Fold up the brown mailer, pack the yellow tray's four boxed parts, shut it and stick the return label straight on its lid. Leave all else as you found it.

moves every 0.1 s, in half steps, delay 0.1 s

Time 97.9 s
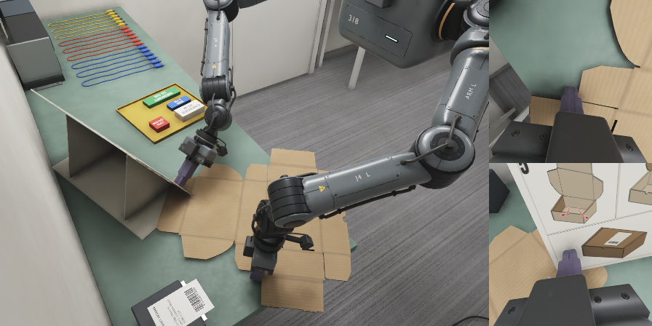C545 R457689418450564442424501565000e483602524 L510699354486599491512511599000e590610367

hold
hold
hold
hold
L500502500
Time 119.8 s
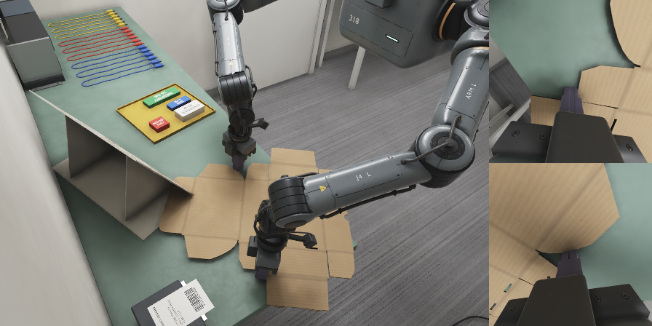C545 R498700446499600501427498568000e486600510 L513700355490599492511509599000e590610367

R467504477493502510500 L514506513505500494500
R465504476 L515506514
R463504476493502510500 L515506514
hold
L512506512505500494500
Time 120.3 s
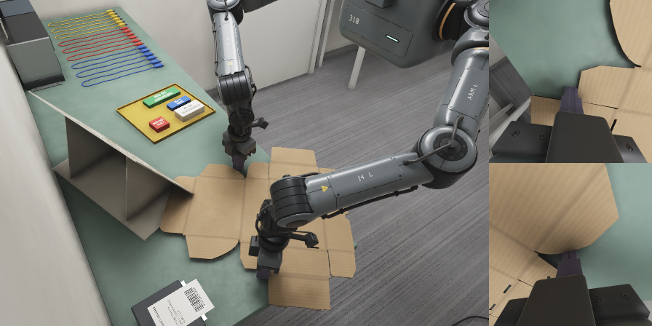C545 R499700446500600502426499567000e486600510 L514700355490599492511509599000e591610367

hold
hold
L509506513
hold
hold
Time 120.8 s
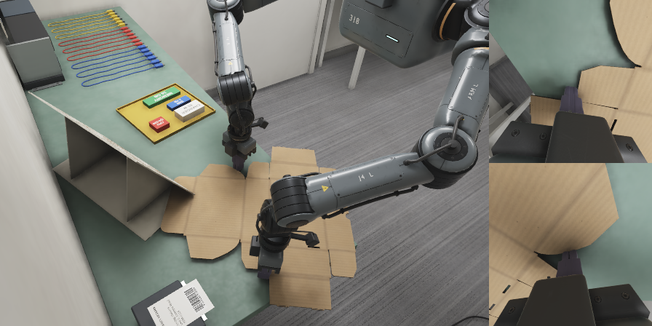C545 R499700446500600502426499567000e486600510 L515700355491599492511509599000e591610367

hold
hold
hold
hold
hold
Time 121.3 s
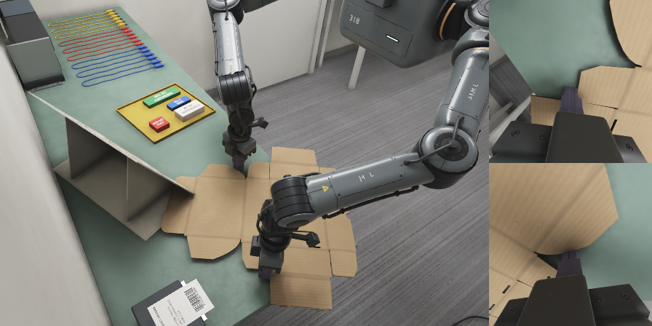C545 R499700447500600502426499567000e486600510 L515700355491599492511508599000e590610367

hold
hold
hold
hold
hold
